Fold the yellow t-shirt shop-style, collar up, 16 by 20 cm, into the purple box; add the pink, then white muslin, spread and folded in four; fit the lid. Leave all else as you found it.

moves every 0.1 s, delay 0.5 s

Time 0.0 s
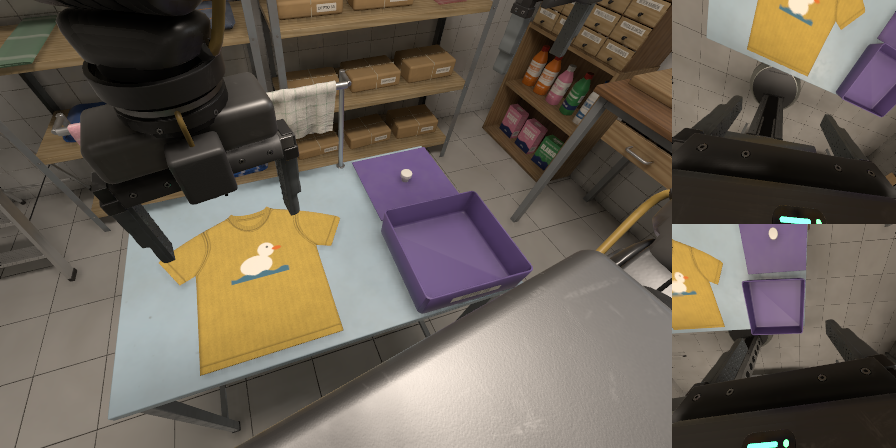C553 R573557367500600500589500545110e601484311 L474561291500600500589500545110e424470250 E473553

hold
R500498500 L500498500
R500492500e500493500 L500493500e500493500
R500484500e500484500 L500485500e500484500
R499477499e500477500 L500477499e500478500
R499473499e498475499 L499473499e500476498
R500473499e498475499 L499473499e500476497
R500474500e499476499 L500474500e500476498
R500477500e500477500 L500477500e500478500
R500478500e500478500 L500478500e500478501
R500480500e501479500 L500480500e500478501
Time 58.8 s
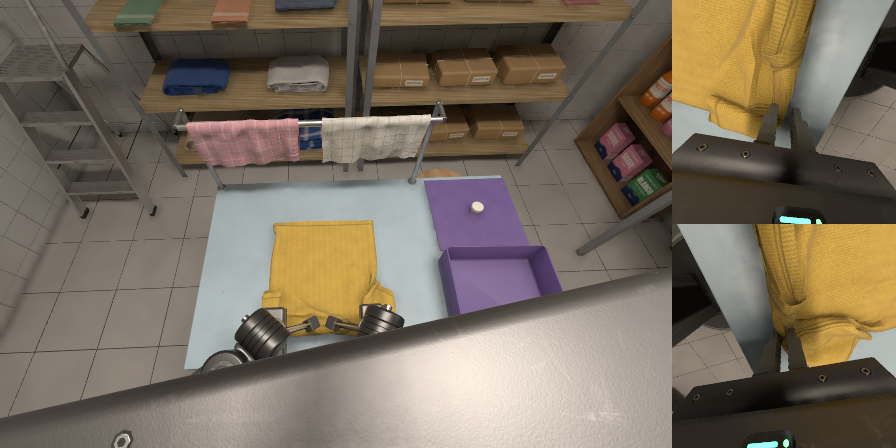C560 R518695283499598517496483598024e594637266 L466695281499598518504518402024e409641219 E488560

R501498486498500500507 L500498486498500499507
R503494484 L498494484498499499500
R505488485 L495489484499498500500
R508482493501500500500 L491481492502496500500
R511478502503500500500 L488477501504494499500
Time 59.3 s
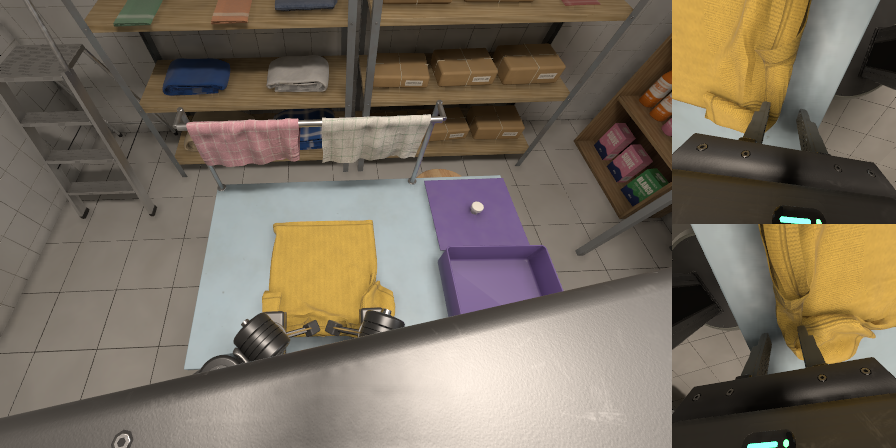C560 R518695281500599517496483598038e595636267 L466695279499599517504517402038e408640219 E488560

R515478508505500500500e511485531 L484478507505493498500
R518481511506500500500e514483530 L480481509504492498500
R520485513505500500500e517483522 L477485511503492498500
R521488514504500500500e519483515 L476488511503492498500
R522491515504500500500 L475491513503492498500
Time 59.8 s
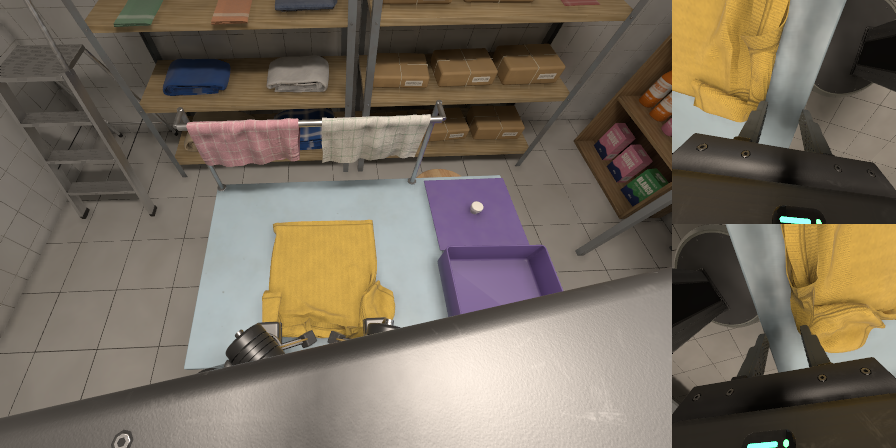C560 R520689275499599517496483598045e598633274 L464689273499599517508517402045e400638219 E488560

R522493515503500500500 L474493514502492499500
R522494516503500500500 L474494515501493499500
R522495516 L474495515501493499500
R522497517502500500500 L474497515502493499500
R521498516502500500500 L475498515501494499500
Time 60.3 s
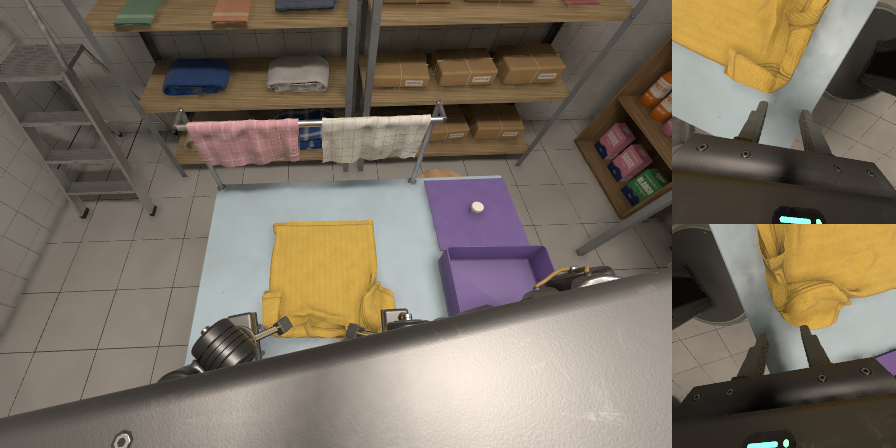C560 R530681281499597525496475597045e607624286 L453681278500597523522523405045e396636214 E488560

R517499513 L480499512501495500500
R512499510 L486500508
L491501504500498501500
hold
R500500500
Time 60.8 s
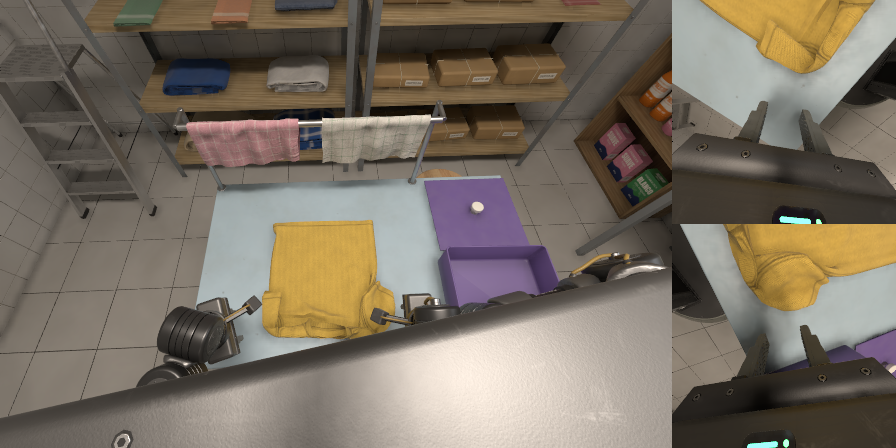C560 R541678289499596530496470595045e618616286 L440678285499597525534524409045e404638206 E488560

hold
hold
R495501503499500500500 L507500503499502500500
R490503506497500500496 L514501506498504500500
R486506508494500500500 L522502510497506501500
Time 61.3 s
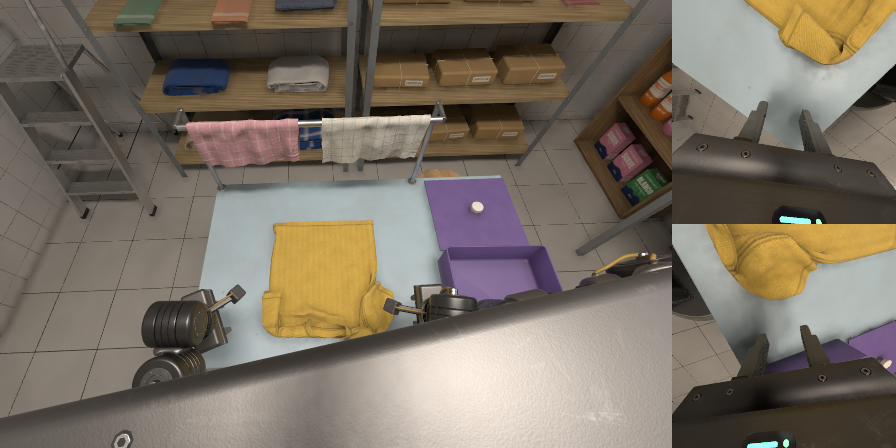C560 R545678293499595530496470595045e621614284 L435678288498597525538524411045e406638206 E488560

R484507510493500499495 L527503513496507502500
R483509511492500499500e466530482 L530505514495508502500
R483510511492500499500 L531506513494508501497
R484511509492500500500 L531508513494508500500
R485511508493500500495 L532509512494509500500
